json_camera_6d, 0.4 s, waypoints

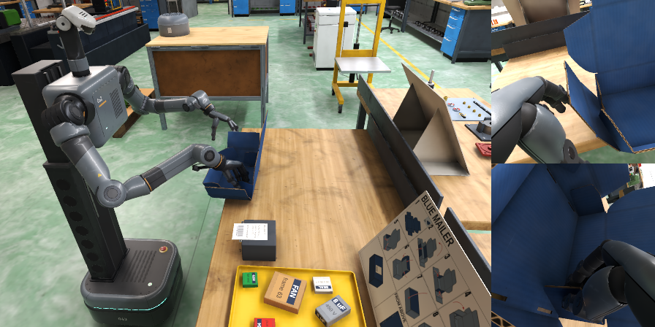R -23 89 1344, 45 86 22, 50 -45 73, 0, tips 17 38 123, 24 54 124, 6 53 125, -13 53 121. L -102 -130 1583, 11 99 10, -99 11 5, 93, tips 17 8 123, 29 -101 125, 6 -102 124, -18 -102 121. Base. Camera 843, -4 -85 -53
{"right": {"position": [-0.023, 0.089, 1.344], "rotation": [-0.734, 0.221, 0.642, 0.505, -0.454, 0.734], "gripper": 0.000, "thumb": [0.017, 0.038, 0.123], "index": [0.024, 0.054, 0.124], "middle": [0.006, 0.053, 0.125], "ring": [-0.013, 0.053, 0.121]}, "left": {"position": [-0.102, -0.130, 1.583], "rotation": [-0.042, 0.101, -0.994, -0.993, 0.106, 0.053], "gripper": 0.093, "thumb": [0.017, 0.008, 0.123], "index": [0.029, -0.101, 0.125], "middle": [0.006, -0.102, 0.124], "ring": [-0.018, -0.102, 0.121]}, "base": [0.000, 0.000, 0.000]}

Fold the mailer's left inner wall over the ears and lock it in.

{"right": {"position": [-0.023, 0.094, 1.345], "rotation": [-0.739, 0.218, 0.638, 0.503, -0.452, 0.737], "gripper": 0.001, "thumb": [0.020, 0.049, 0.120], "index": [0.024, 0.050, 0.123], "middle": [0.006, 0.049, 0.123], "ring": [-0.013, 0.050, 0.120]}, "left": {"position": [-0.106, -0.100, 1.564], "rotation": [-0.029, 0.219, -0.975, -0.922, 0.372, 0.111], "gripper": 0.093, "thumb": [0.016, 0.008, 0.123], "index": [0.029, -0.101, 0.125], "middle": [0.006, -0.101, 0.124], "ring": [-0.018, -0.102, 0.121]}, "base": [0.000, 0.000, -0.001]}
